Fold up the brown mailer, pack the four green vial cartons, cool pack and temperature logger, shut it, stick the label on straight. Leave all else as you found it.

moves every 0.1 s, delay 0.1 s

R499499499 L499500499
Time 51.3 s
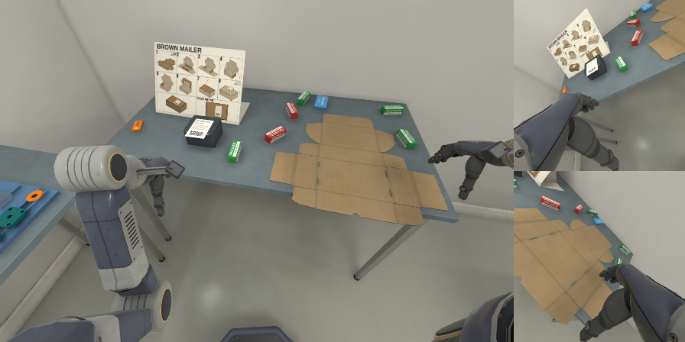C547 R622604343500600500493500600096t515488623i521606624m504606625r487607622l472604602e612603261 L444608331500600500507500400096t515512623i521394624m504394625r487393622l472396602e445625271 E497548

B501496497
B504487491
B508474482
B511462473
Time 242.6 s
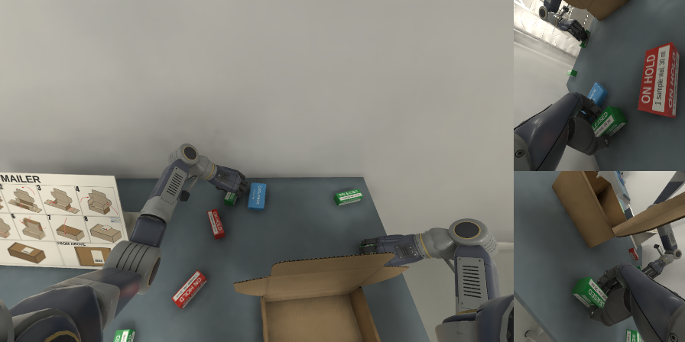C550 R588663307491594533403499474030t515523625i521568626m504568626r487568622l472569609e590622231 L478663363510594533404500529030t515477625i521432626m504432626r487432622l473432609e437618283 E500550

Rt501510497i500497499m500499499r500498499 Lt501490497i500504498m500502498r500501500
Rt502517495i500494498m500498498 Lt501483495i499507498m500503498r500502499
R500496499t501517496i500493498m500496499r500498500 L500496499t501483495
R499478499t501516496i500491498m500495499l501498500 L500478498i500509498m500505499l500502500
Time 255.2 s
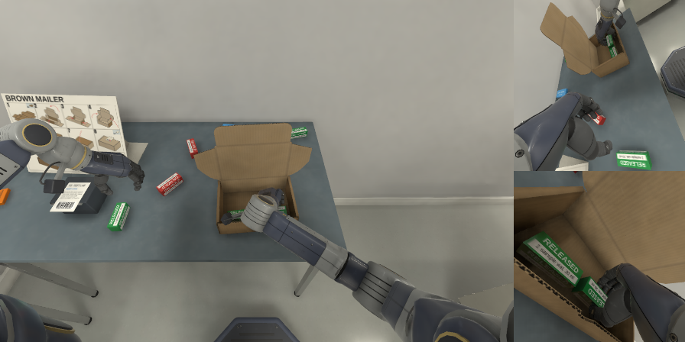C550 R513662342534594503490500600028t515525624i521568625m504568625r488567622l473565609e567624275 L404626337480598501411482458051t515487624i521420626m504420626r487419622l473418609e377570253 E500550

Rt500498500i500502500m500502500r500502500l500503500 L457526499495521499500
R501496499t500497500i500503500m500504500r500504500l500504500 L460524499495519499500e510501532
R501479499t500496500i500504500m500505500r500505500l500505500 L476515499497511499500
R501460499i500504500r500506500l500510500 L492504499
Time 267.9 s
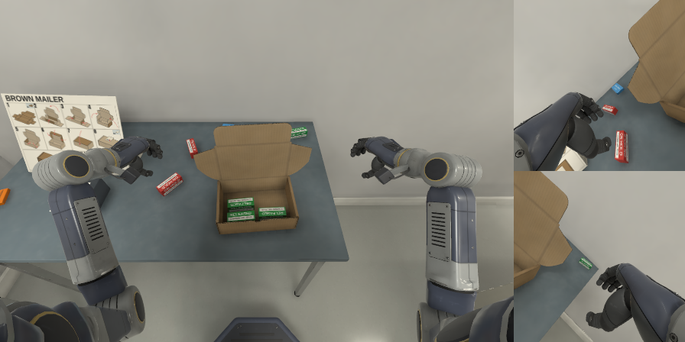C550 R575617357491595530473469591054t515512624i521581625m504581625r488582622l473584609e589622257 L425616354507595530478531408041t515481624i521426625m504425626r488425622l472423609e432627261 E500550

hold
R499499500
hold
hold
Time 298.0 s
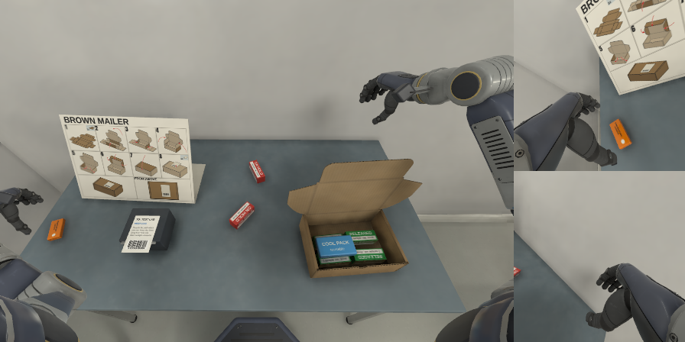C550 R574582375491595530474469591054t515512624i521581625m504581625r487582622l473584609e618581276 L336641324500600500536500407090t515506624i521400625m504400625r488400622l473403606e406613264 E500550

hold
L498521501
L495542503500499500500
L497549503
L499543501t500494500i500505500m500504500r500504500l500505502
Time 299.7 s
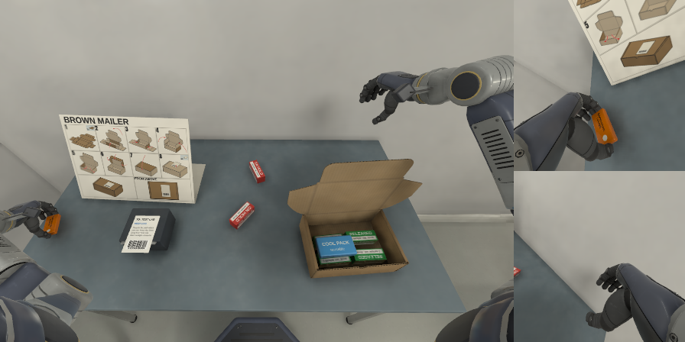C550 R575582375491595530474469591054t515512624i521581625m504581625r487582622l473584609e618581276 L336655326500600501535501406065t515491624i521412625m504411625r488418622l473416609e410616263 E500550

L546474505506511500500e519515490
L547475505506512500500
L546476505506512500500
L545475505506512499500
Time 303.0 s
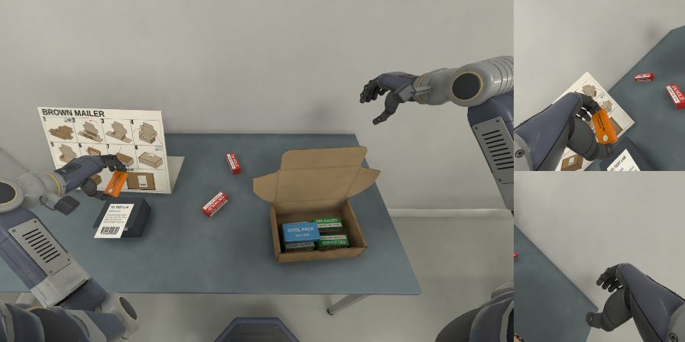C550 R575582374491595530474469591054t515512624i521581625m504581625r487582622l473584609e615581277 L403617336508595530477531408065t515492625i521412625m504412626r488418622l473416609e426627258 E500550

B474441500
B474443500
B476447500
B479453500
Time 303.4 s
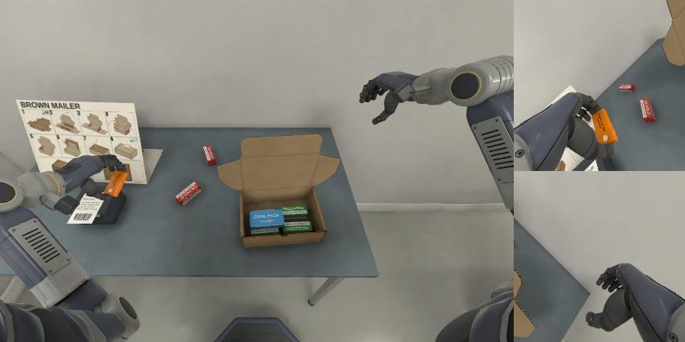C550 R574582375491595530474469591054t515512624i521581625m504581625r487582622l473584609e617581276 L403617337507595530477531408065t515492625i521412625m504412626r488418622l473416609e428627258 E500550

B482460499
Lt500483498m500506499 B485468499
B490477500
B495488500
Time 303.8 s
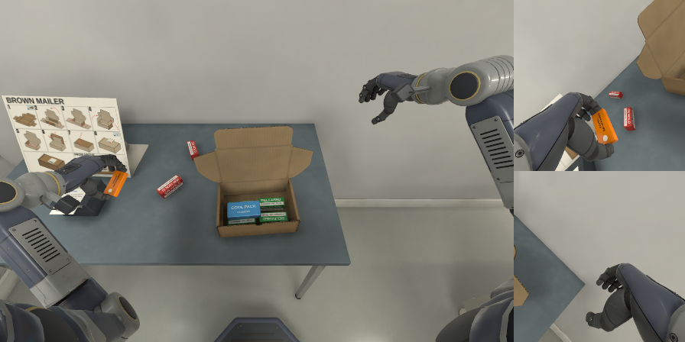C550 R574582375491595530474469591054t515512624i521581625m504581625r487582622l473584609e616581277 L403617337507595530477531408065t515492624i521412625m504412625r488418622l473416609e428627258 E500550

L497501499
hold
hold
hold
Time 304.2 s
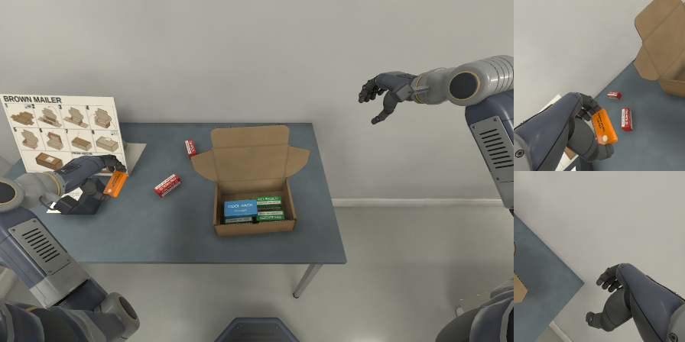C550 R574582375491595530474469591054t515512624i521581625m504581625r487582622l473584609e618581276 L403617337508595530477531408065t515492624i521412625m504412625r488418622l473416609e430627257 E500550

hold
hold
hold
hold
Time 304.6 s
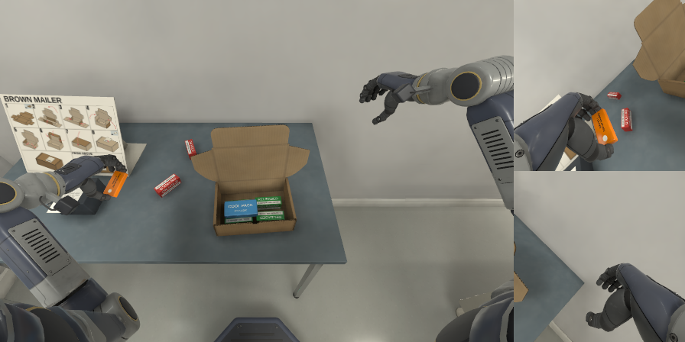C550 R574582375491595530474469591054t515512624i521581625m504581625r487582622l473584609e617581276 L403617337507595530477531408065t515492624i521412625m504412625r488418622l473416609e429627257 E500550

hold
hold
L519499488499498500500
L539499478497497500500
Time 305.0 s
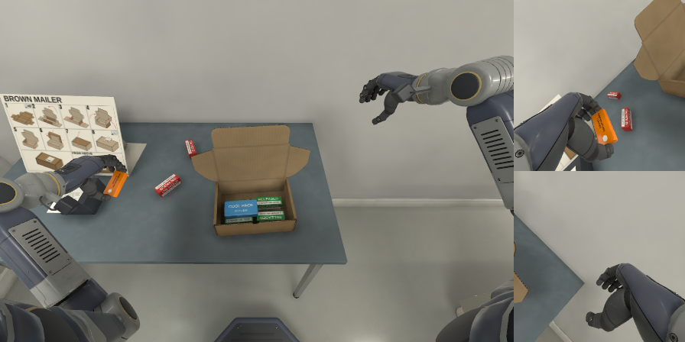C550 R575582375491595530474469591054t515512624i521581625m504581625r487582622l473584609e618581276 L406617335507595529478530407065t515492624i521412625m504412625r488418622l473416609e432628255 E500550

L547499475496496501500
L547499476496496501500
L547500480496496500500
L548500484496496500500
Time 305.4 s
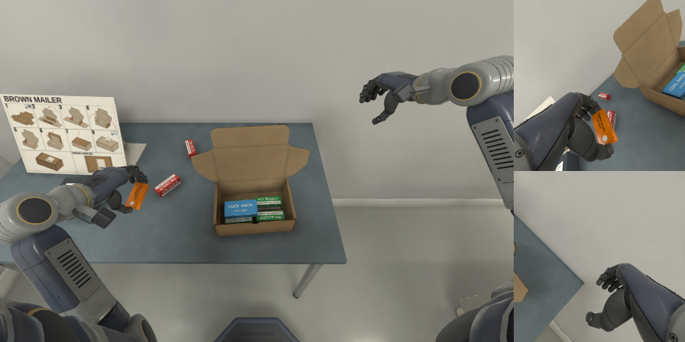C550 R574582375491595530474469591054t515512624i521581625m504581625r487582622l473584609e617581276 L427617325504597524484524404065t515492624i521412625m504412625r488418622l473416609e443631246 E500550

L549500490496496500500
L550499495496497499500
L551499499496497499500
L551500501496496500500
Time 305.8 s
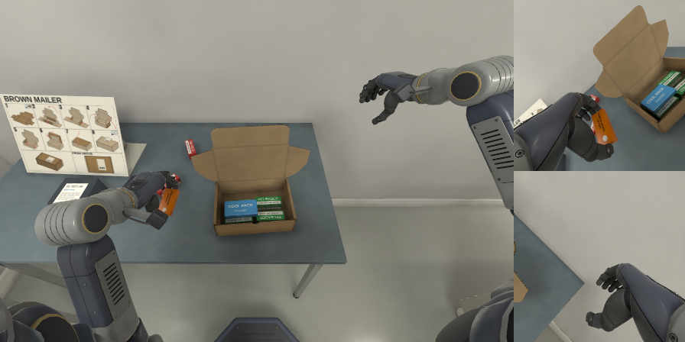C550 R574582375491595530474469591054t515512624i521581625m504581625r487582622l473584609e617581276 L449617323504598518489518402065t515492624i521412625m504412625r488418622l473416609e447632242 E500550

L551500503497496500500
L550499504497496500500
L550500504496496500500
L550502505496496500500
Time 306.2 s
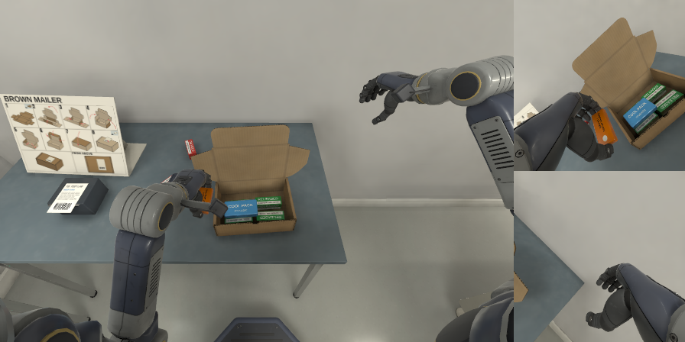C550 R574582375491595530474469591054t515512624i521581625m504581625r487582622l473584609e617581276 L469617325502599514495514401065t515492624i521412625m504412625r488418622l473416609e445631248 E500550

L548508509497496500500
L546513514497496500500
L542518518496496500500e508490530
L539522520496496499500e509490527
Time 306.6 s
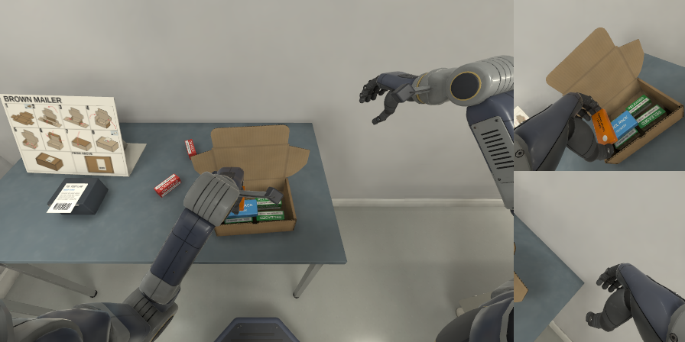C550 R574582375491595530474469591054t515512624i521581625m504581625r487582622l473584609e617581276 L490622330500600508501508400065t515492624i521412625m504412625r488418622l473416609e446628263 E500550

L536526523497496499500
L534528524497497499500
L533528525497497499500
L530528523497496500500
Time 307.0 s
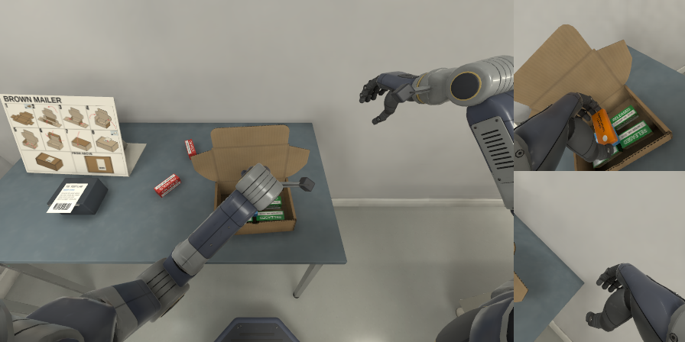C550 R574582375491595530474469591054t515512624i521581625m504581625r487582622l473584609e617581276 L508635342500600502507502400065t515492624i521412625m504412625r488418622l473416609e453623276 E500550

L518530514
L505533504
L498535499500500499500
L497533499
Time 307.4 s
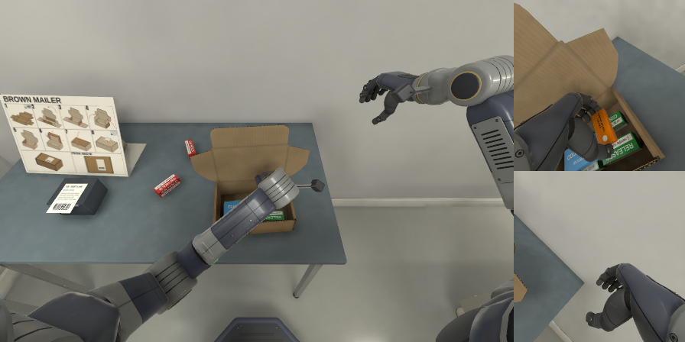C550 R574582374491595530474469591054t515512624i521581625m504581625r487582622l473584609e617581276 L513647346499600500509500400065t515492624i521412625m504412625r488418622l473416609e455622277 E500550

L498526499
L499517499t501487500i500508500m500504500
L499508499t500496500i500503500m500502500
Lt500501500i500499500m500499500r500499500l500499500
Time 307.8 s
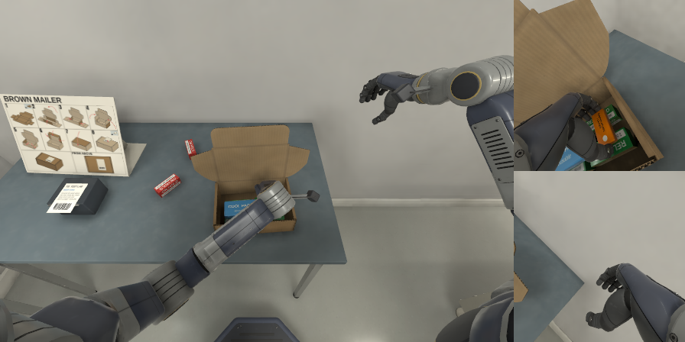C550 R574582375491595530474469591054t515512624i521581625m504581625r487582622l473584609e617581276 L513657346500600500509500400066t515492624i521412625m504412625r488418622l473416609e454624273 E500550

Lt500502500i500498500m500498500r500497500l500497500
Lt500503500i500497500m500496500r500496500l500497500
Lt500504500i500496500m500496500r500495500l501498500
Lt500506500i500495500m500496500r500491500l500491498
Li500498500m500498500r500492500
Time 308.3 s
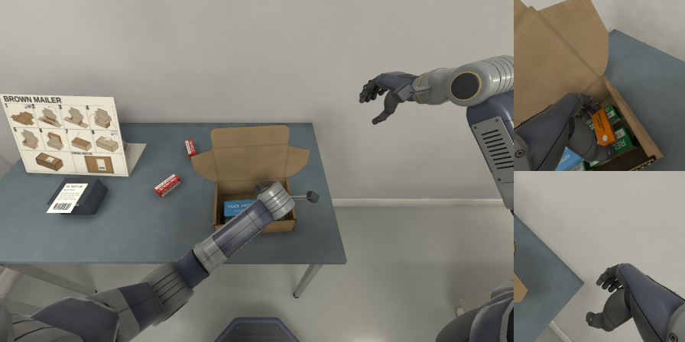C550 R574582375491595530474469591054t515512624i521581625m504581625r487582622l473584609e617581276 L513658346500600500510500400073t514496624i521408625m504408625r488414622l473413609e454625272 E500550

hold
hold
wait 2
L499497499
L499484499t501499500
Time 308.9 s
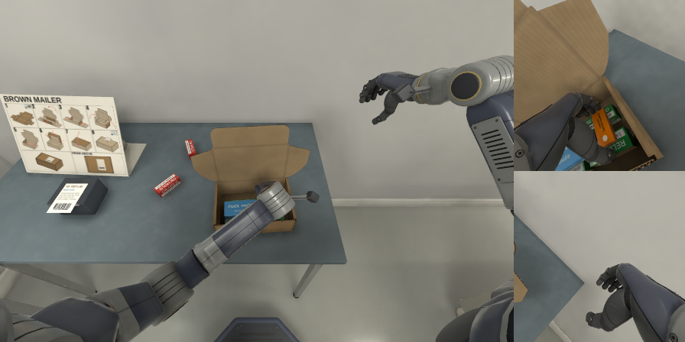C550 R574582375491595530474469591054t515512624i521581625m504581625r487582622l473584609e617581276 L512657346500600500510500400080t514501624i521406625m504406625r488406622l473404607e454625273 E500550

L499470499
L500463499
L496465499t500495500i500504500m500504500r500504500l500503501
L479474496501504500500t500488500i500512500m500512500r500511500l500511503e488501500
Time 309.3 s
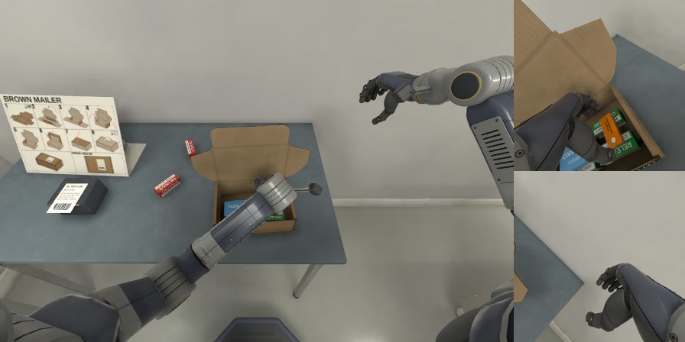C550 R574582375491595530474469591054t515512624i521581625m504581625r487582622l473584609e617581276 L513647346500600500509500400079t515500624i521406625m504406625r488406622l473404607e455623276 E500550

L460483494502507499500m500512500r500511500l500509502
L451487492503509499500t500496500i500501500m500501500r500505500
L450488492504509500500t500490500i500503500m500501500r500503500l500503500
L452488492503509500500t500499500i500502500m500502500
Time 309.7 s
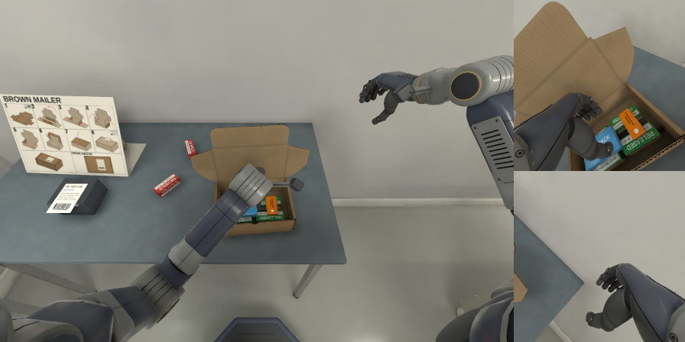C550 R574582374491595530474469591054t515512624i521581625m504581625r487582622l473584609e617581276 L496637344501600504499504400059t515490624i521415626m504415626r488416622l473414609e446628265 E500550

L452488492503509500500t500493499i500506499m500505499
L452488493503509499500t500503500i500501500m500502500
L452489492503509499500
L451489492503509500500
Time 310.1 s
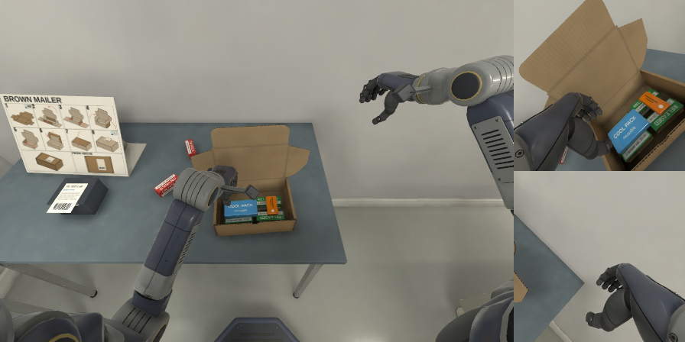C550 R574582375491595530474469591054t515512624i521581625m504581625r487582622l473584609e617581276 L475632340503600509485509402051t515485624i521420625m504418625r488418622l473416609e443631253 E500550

L451488492503509500500
L451488492503509500500
L452488492503509500500
L452488493503510500500
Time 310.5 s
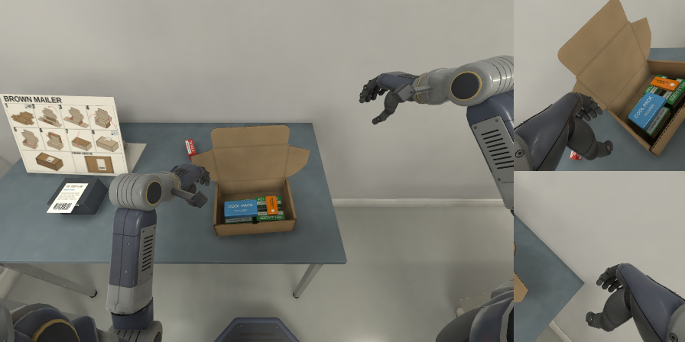C550 R574582375491595530474469591054t515512624i521581625m504581625r487582622l473584609e617581276 L457628337505599513474514404054t515488624i521419626m504418626r488418622l473416609e443631249 E500550

L455489493503509500500
L472493495502505500500
L490497498
hold
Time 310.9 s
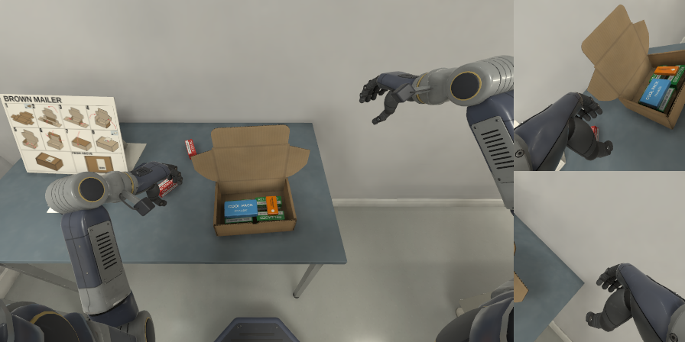C550 R574582375491595530474469591054t515512624i521581625m504581625r487582622l473584609e618581276 L440623335507598517463518409054t515488624i521419626m504418626r488418622l473416609e440630251 E500550

hold
hold
hold
Re495507504
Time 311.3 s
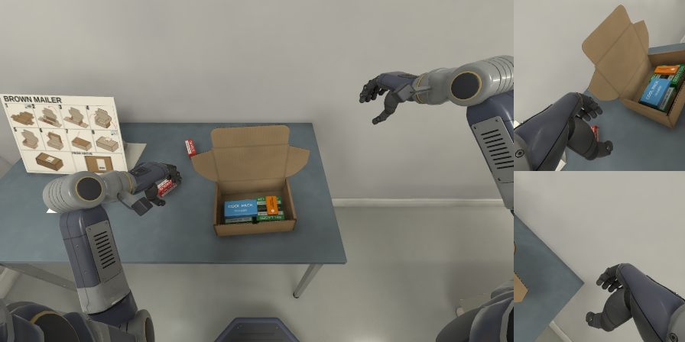C550 R574582375491595530474469591054t515512624i521581625m504581625r487582622l473584609e617581276 L440623335507598516463517409054t515488624i521419626m504418626r488418622l473416609e439630251 E500550

Re486520510
R499499499e479527514
Re476527515
Re474525515
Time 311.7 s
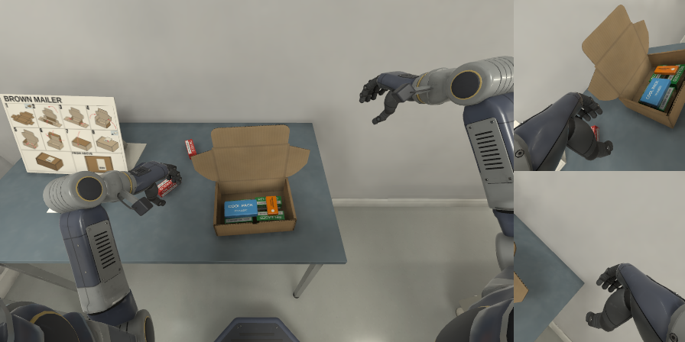C550 R574582375491595530474469591054t515512624i521581625m504581625r487582622l473584609e610591281 L440623335506598516463517409054t515488624i521419626m504418626r488418622l473416609e439630251 E500550

Re473522516
Re472519515
Re471516515
Re471514515
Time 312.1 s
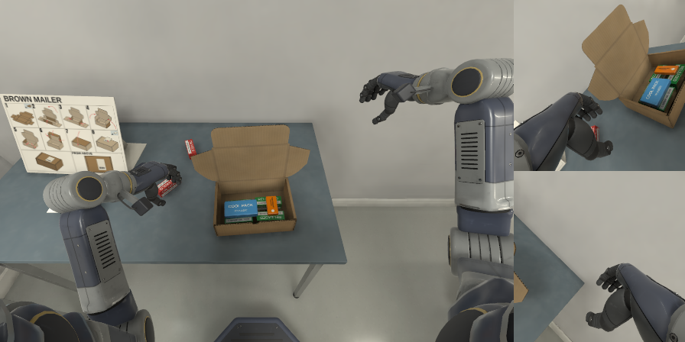C550 R574582375491595530474469591054t515512624i521581625m504581625r487582622l473584609e597600287 L440623335506598516463517409054t515488624i521419626m504418626r488418622l473416609e439630251 E500550

Re471512515
Re471509514
Re471506514
Re471505513
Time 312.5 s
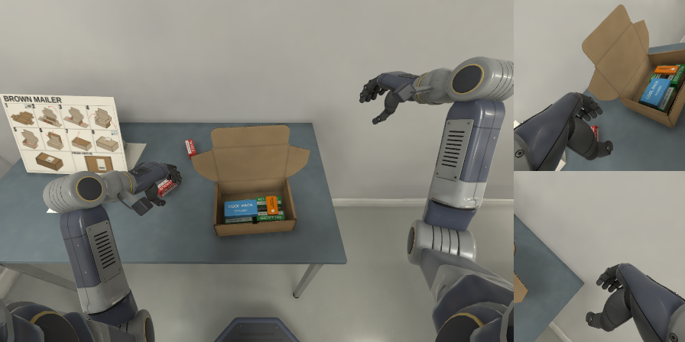C550 R574582375491595530474469591054t515512624i521581625m504581625r487582622l473584609e585604293 L440623335506598516463517409054t515488624i521419626m504418626r488418622l473416609e439630251 E500550

hold
Re492500504
hold
hold
